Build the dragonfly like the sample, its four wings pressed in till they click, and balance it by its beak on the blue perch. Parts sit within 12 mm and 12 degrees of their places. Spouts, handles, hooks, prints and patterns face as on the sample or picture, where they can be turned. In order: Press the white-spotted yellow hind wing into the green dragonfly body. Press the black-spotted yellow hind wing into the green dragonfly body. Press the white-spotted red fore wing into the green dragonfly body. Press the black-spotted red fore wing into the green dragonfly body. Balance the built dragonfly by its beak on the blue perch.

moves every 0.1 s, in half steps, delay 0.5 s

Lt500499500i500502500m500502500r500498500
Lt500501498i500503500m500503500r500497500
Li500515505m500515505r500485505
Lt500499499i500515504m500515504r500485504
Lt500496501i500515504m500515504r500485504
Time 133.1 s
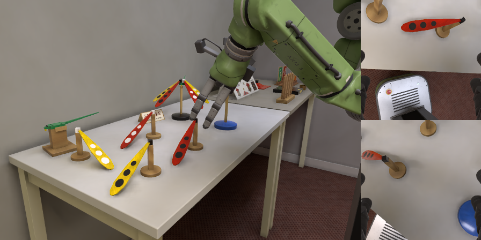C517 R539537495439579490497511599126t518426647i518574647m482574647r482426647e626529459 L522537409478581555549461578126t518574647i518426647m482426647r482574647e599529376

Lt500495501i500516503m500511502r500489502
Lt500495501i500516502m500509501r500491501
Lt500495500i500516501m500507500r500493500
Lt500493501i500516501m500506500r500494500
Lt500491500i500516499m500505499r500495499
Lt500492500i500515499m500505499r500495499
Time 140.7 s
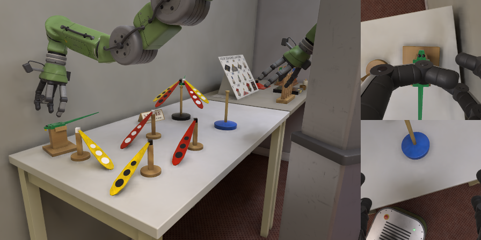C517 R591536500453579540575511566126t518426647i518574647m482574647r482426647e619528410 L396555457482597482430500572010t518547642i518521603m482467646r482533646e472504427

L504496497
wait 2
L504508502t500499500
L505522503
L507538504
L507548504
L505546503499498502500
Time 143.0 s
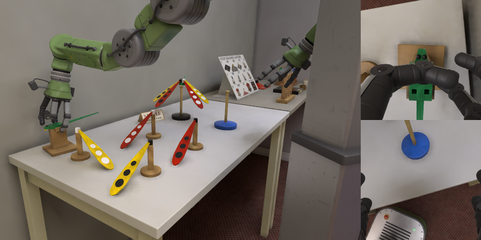C517 R591537500453579540575511566126t518426647i518574647m482574647r482426647e619528410 L397569459482597481430500571009t518546642i518521603m482473648r482527648e473505427

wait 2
L503496499
L504494497500498500500
L505492491502492501500
L507492483502482501500
L511494476501472498500
L513494473500466500500
L514494471500462500500
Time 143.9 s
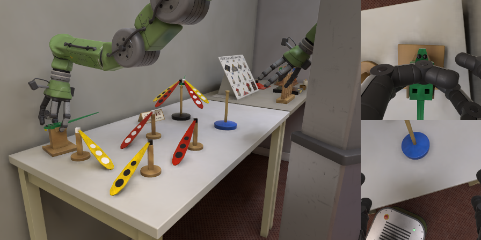C517 R591537500453579540575511566126t518426647i518574647m482574647r482426647e619528410 L398569459482597481429500571010t518547642i518521603m482477649r482524649e473505427

L514496471500464500500
L510496478500472500500
L509500484500480500500
L505502491
L505502496498496499500
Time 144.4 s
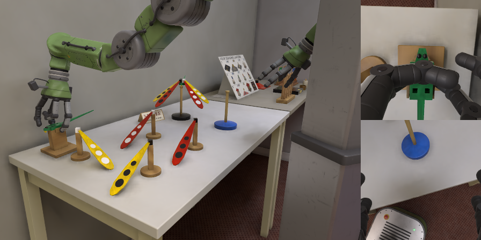C517 R591536500453579540575511566126t518426647i518574647m482574647r482426647e619528410 L400568453486597479416500554010t518547642i518521603m482477649r482524649e473507425

hold
hold
hold
Lt500509504m500491500r500509500
Lt500512503
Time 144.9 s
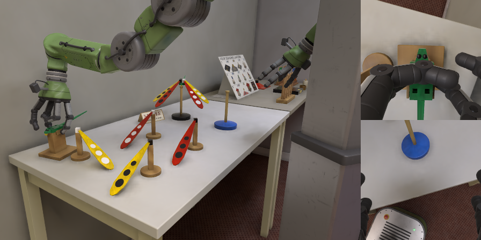C517 R591536500453579540575511566126t518426647i518574647m482574647r482426647e619528410 L401569449490597476407500536010t518547642i518521603m482477649r482524649e473507424

Lt500513502r500509500
Lt500514500m500494499r500504499
Lt500514500m500499499r500500499
Lt500513499m500501499r500499499
Lt500514497r500499499
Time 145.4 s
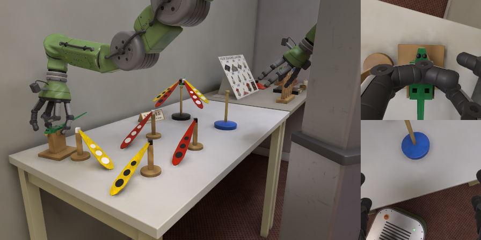C517 R591536500453579540575511566126t518426647i518574647m482574647r482426647e619528410 L401569449491597476407500536014t518551645i518521603m482474649r482526649e473507424

Lt500512496m500501499r500499499
Lt500509497
hold
hold
L503496499t500501500
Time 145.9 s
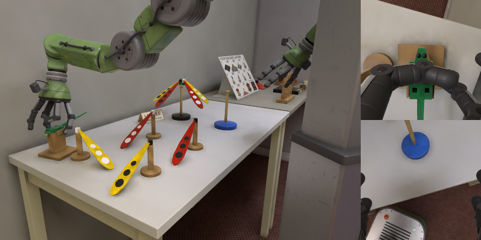C517 R591537500453579540575511566126t518426647i518574647m482574647r482426647e619528410 L401569449491597476407500536036t518573645i518521603m482468648r482532648e473507424

L503490499
L501480498
L504468497502502501500
L507460495504508502500
L512458495505516503500
L517462494509528505500
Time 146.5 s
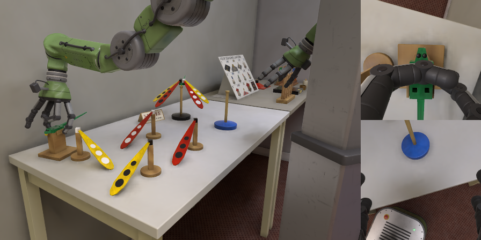C517 R591536500453579540575511566126t518426647i518574647m482574647r482426647e619528410 L401568449491597476407500536047t518584642i518521603m482469647r482531647e473507424

L521470491512538507500
L526480489513548509500
L530488487512554511500
L533494486510558515500
L533494486506562517500
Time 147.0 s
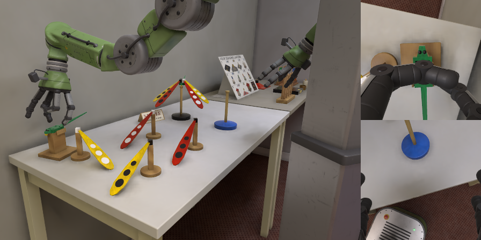C517 R591537500453579540575511566126t518426647i518574647m482574647r482426647e619528410 L402560449487597480410497544047t518584642i518521603m482469647r482531647e475509422

L535494487500566516500
L536492488496568516500
L539492487490572515500
L539492487484574512500
L537492486480574507500
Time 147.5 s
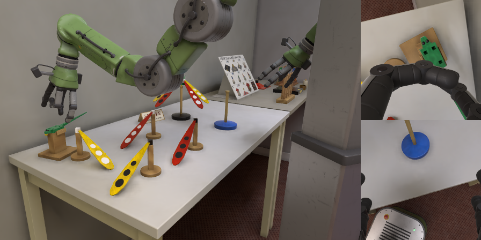C517 R591536500453579540575511566126t518426647i518574647m482574647r482426647e619528410 L409556447472596500442482579047t518585642i518521603m482469647r482531647e489521412

L537492486480572503500
L535500487482566499500
L529510489485558498500
L521516491488542498500
L515518494492528498500
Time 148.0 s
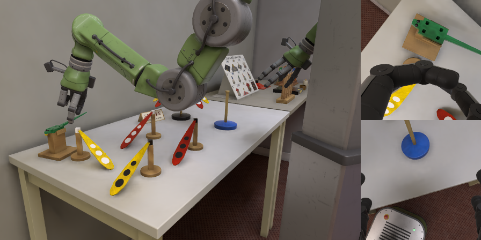C517 R591537500453579540575511566126t518426647i518574647m482574647r482426647e619528410 L417554444464592514498485599047t518585642i518521603m482469647r482531647e502527404

L508518498496514498500
L504514497500506500500
L501508498
L501502498
hold
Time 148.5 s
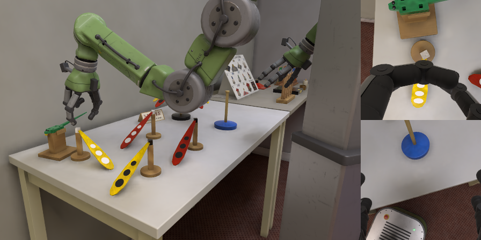C517 R591536500453579540575511566126t518426647i518574647m482574647r482426647e619528410 L426556441473595517553500585047t518584642i518521603m482469647r482531647e506528401

hold
L503508499
L504520502
L505534503
L505542503
L506540501
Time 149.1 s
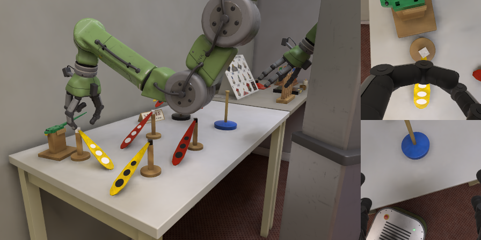C517 R591537500453579540575511566126t518426647i518574647m482574647r482426647e619528410 L426559441474595518557500582047t518584642i518521603m482469647r482531647e507528400

L503532499
L501520498
L501510498
hold
hold
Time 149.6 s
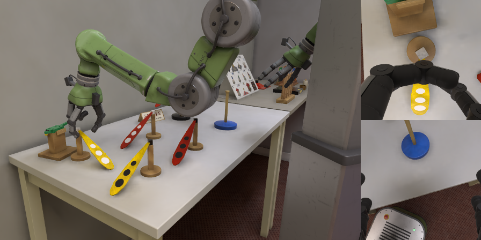C517 R591537500453579540575511566126t518426647i518574647m482574647r482426647e619528410 L427567442474595518557500582047t518584642i518521603m482469647r482531647e509529400

hold
Lm500507501r500493501
hold
Lm500507501r500492501
Lm500509500r500491500
Lm500509499r500491499
Lm500509499r500492499
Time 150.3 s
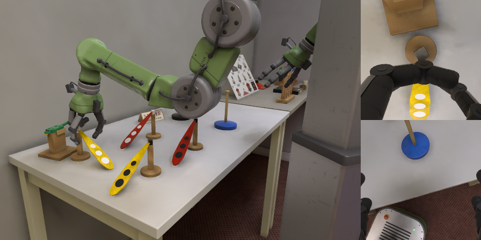C517 R591537500453579540575511566126t518426647i518574647m482574647r482426647e619528410 L427571442474595518557500582047t518584642i518521603m482469647r482531647e511530399

Lr500495499
hold
Lm500505499r500496499
Lm500507498r500494498
Lm500508497r500492497
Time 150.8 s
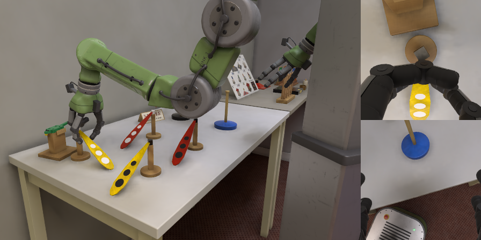C517 R591537500453579540575511566126t518426647i518574647m482574647r482426647e619528410 L427570442474595518557500582047t518585642i518521603m482480648r482519648e511530399

Lm500509496r500491496
L503498499r500490496
L503496499r500489496
L503490499
L501482498
L500472500
L492462502496504498500
L481454505493510496500
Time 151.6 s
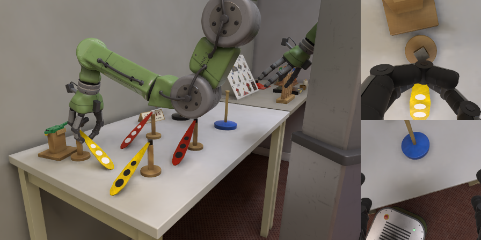C517 R591537500453579540575511566126t518426647i518574647m482574647r482426647e619528410 L427570442474595518557500582047t518585642i518521603m482485647r482516647e511530399

L466454511488518493500
L454458513484524491500
L447470517481528485500
L446480516480530482500
L454490513483526481500
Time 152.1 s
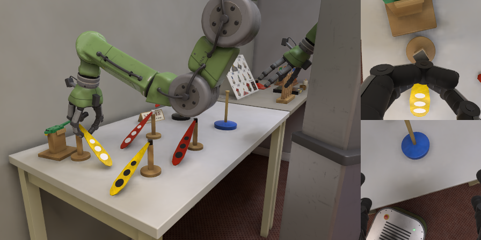C517 R591537500453579540575511566126t518426647i518574647m482574647r482426647e619528410 L426565442475595517558501582047t518585642i518521603m482484647r482515647e508529400

L466500511486520483500
L481510505491512488500
L489514503495508493500
L497516501
L500512500
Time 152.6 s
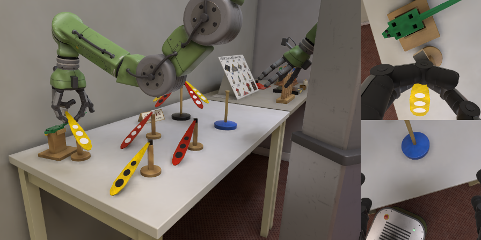C517 R591537500453579540575511566126t518426647i518574647m482574647r482426647e619528410 L416557446486599508572504569047t518585642i518521603m482484647r482515647e488519410

L501508498
hold
hold
hold
L502508501
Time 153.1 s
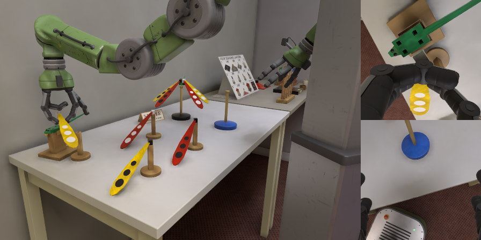C517 R591536500453579540575511566126t518426647i518574647m482574647r482426647e619528410 L409559448499600500582501558047t518585642i518521603m482484647r482515647e478511415

L500518504499502502500
L499522506
L500518504
L499512502
L500508500502500501500
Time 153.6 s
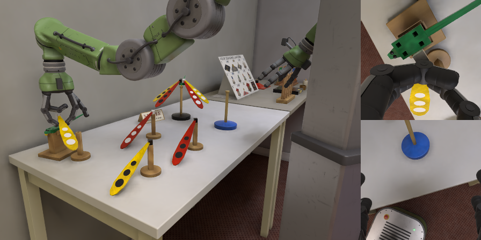C517 R591537500453579540575511566126t518426647i518574647m482574647r482426647e619528410 L409561448499600500582501558047t518585642i518521603m482484647r482515647e478512415

L501504498504500502500
L503504499505500503500
L503502499510500508500
L503502499517500511500
L504504497520500513500
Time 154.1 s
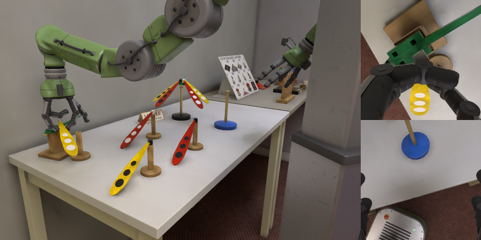C517 R591537500453579540575511566126t518426647i518574647m482574647r482426647e619528410 L408566449498600500582502557047t518585642i518521603m482484647r482515647e478512415

L505504496518500512500
L505504496513500509500
L505504496508500507500
hold
hold
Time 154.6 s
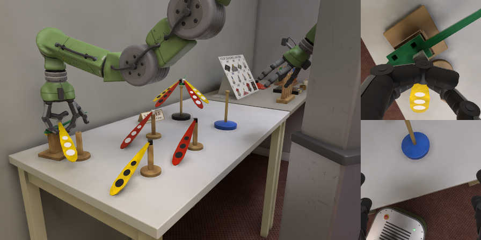C517 R591537500453579540575511566126t518426647i518574647m482574647r482426647e619528410 L408567450493600507582501557047t518585642i518521603m482484647r482515647e481516413

L501498498
hold
hold
hold
L502498501491500495500
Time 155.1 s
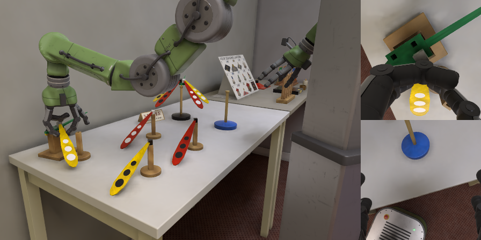C517 R591537500453579540575511566126t518426647i518574647m482574647r482426647e619528410 L408569449486598517582501557047t518585642i518521603m482484647r482515647e487520408

L501500503483500489500
L500504504480500487500
L501510503480500487500
L502512501485500490500m500502500r500499500
L503516499489500491500i500499503m500503500r500498500
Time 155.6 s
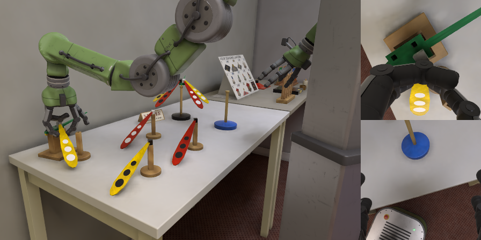C517 R591536500453579540575511566126t518426647i518574647m482574647r482426647e619528410 L408569449486598517582501557047t518585642i518521603m482484647r482515647e487520408

L503518499490500492500i500498506m500504500r500497500
L504522502490500492500i500497507m500505499r500494499
L504522502i500495509m500506499r500492498
Lm500506497r500489496
L504512500502502501500
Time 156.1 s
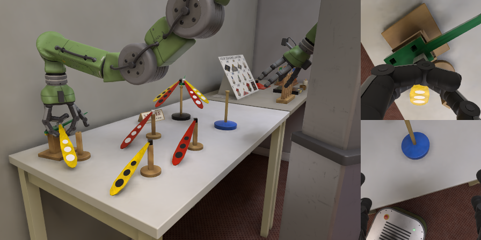C517 R591536500453579540575511566126t518426647i518574647m482574647r482426647e619528410 L408570449496600502582502557046t518585642i518522600m482484647r482516647e479514414

L505504498510502508500
L505500496513500509500
L505494496515500510500i500500503m500502499r500499499
L505494496511500506500i500501503m500504499
L503496495m500506498r500499499
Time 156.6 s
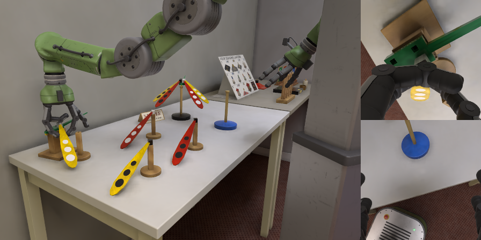C517 R592536499453579540574511566126t518426647i518574647m482574647r482426647e619528410 L407570449499600498582502557046t518585642i518523598m482485647r482517648e476511416

Li500501500m500508498r500497499
Li500500499m500509498r500495499
Li500500498m500509498r500492498
hold
hold
